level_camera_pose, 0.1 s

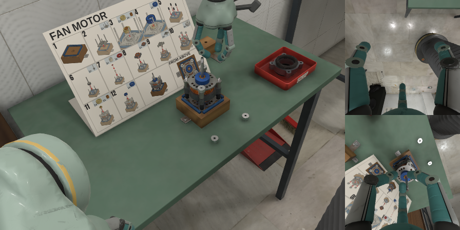R 73 489 681, 0 100 0, -41 0 -91, 24, tips 0 -20 147, 17 10 146, -17 10 146. L -127 444 124, 0 100 0, 35 0 94, 142, tips 0 82 147, 71 -41 147, -71 -41 147. Base. Camera 676, -5 72 69, 100 7 0
R518622420500600500459500409024t500500500i500500500m500500500 L468611281500600500535500594142t500500500i500500500m500500500 B500500500

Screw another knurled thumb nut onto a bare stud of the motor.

R529630411500600500473500404026t500499500i501500501
